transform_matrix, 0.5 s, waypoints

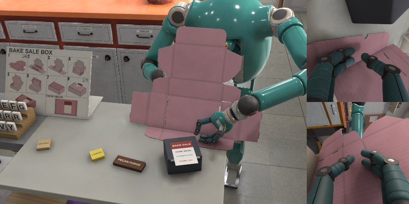R 445 -19 922, 33 93 18, -3 -18 98, 13, tips 0 -16 146, 12 14 147, -12 15 147. L 593 31 787, 6 -69 -72, 5 -72 69, 13, tips 0 15 145, 12 -14 147, -12 -14 147. Base. Camera 1544 290 1600, -75 -36 -55, -40 91 -5
right matrix: -0.945 -0.029 0.327 0.445 0.326 -0.175 0.929 -0.019 0.031 0.984 0.175 0.922; gripper: 0.013; thumb: 0.000 -0.016 0.146; index: 0.012 0.014 0.147; middle: -0.012 0.015 0.147
left matrix: 0.997 0.054 0.063 0.593 0.083 -0.718 -0.691 0.031 0.008 0.694 -0.720 0.787; gripper: 0.013; thumb: 0.000 0.015 0.145; index: 0.012 -0.014 0.147; middle: -0.012 -0.014 0.147
base: 0.000 0.000 0.000

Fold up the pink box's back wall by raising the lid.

right matrix: -0.928 -0.015 0.371 0.501 0.371 -0.060 0.927 -0.015 0.008 0.998 0.061 0.930; middle: -0.012 0.016 0.147
left matrix: 0.997 0.057 0.060 0.592 0.082 -0.714 -0.696 0.032 0.003 0.698 -0.716 0.778; gripper: 0.020; thumb: 0.000 0.015 0.146; index: 0.012 -0.021 0.148; middle: -0.012 -0.022 0.148
